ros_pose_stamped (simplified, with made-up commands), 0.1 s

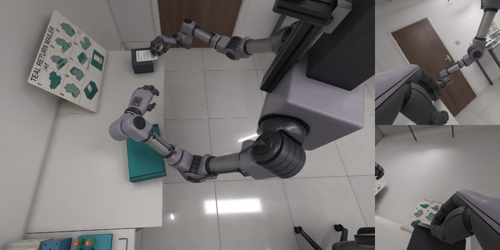R 649 -227 878, 33 84 -44, 45 27 85, 0, tips 15 44 124, 21 55 125, 5 61 126, -12 64 121, -31 61 110. L 492 83 974, -3 -58 -81, -12 81 -58, 30, tips 15 -25 125, 22 -69 125, 5 -69 125, -13 -70 121, -33 -70 109. Base. Camera 221 433 1667, 13 -39 -91, -93 -38 3
right_pose: {position: {x: 0.6491, y: -0.2272, z: 0.8779}, orientation: {x: 0.290, y: 0.798, z: 0.528, w: 0.012}}
right_gripper: {position: 0.0000}
right_thumb: {thumb_x: 0.0154, thumb_y: 0.0438, thumb_z: 0.1239}
right_index: {index_x: 0.0211, index_y: 0.0551, index_z: 0.1254}
right_middle: {middle_x: 0.0050, middle_y: 0.0605, middle_z: 0.1255}
right_ring: {ring_x: -0.0123, ring_y: 0.0637, ring_z: 0.1211}
right_little: {little_x: -0.0310, little_y: 0.0612, little_z: 0.1096}
left_pose: {position: {x: 0.4922, y: 0.0833, z: 0.9743}, orientation: {x: 0.051, y: -0.951, z: 0.304, w: 0.030}}
left_gripper: {position: 0.0296}
left_thumb: {thumb_x: 0.0154, thumb_y: -0.0246, thumb_z: 0.1248}
left_index: {index_x: 0.0225, index_y: -0.0692, index_z: 0.1251}
left_middle: {middle_x: 0.0050, middle_y: -0.0691, middle_z: 0.1254}
left_ring: {ring_x: -0.0128, ring_y: -0.0701, ring_z: 0.1213}
left_little: {little_x: -0.0329, little_y: -0.0701, little_z: 0.1094}
base: {forward: 0.0000, left: 0.0000, turn_left: 0.000}

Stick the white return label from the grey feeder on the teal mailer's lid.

right_pose: {position: {x: 0.6488, y: -0.2270, z: 0.8762}, orientation: {x: 0.291, y: 0.799, z: 0.527, w: 0.011}}
right_thumb: {thumb_x: 0.0214, thumb_y: 0.0848, thumb_z: 0.0969}
right_index: {index_x: 0.0191, index_y: 0.0302, index_z: 0.1124}
right_middle: {middle_x: 0.0050, middle_y: 0.0465, middle_z: 0.1186}
right_ring: {ring_x: -0.0123, ring_y: 0.0576, ring_z: 0.1191}
right_little: {little_x: -0.0312, little_y: 0.0578, little_z: 0.1087}
left_pose: {position: {x: 0.4920, y: 0.0835, z: 0.9743}, orientation: {x: 0.051, y: -0.951, z: 0.304, w: 0.030}}
left_gripper: {position: 0.0298}
left_thumb: {thumb_x: 0.0152, thumb_y: -0.0254, thumb_z: 0.1242}
left_index: {index_x: 0.0225, index_y: -0.0692, index_z: 0.1255}
left_middle: {middle_x: 0.0050, middle_y: -0.0693, middle_z: 0.1258}
left_ring: {ring_x: -0.0131, ring_y: -0.0701, ring_z: 0.1213}
left_little: {little_x: -0.0331, little_y: -0.0700, little_z: 0.1094}
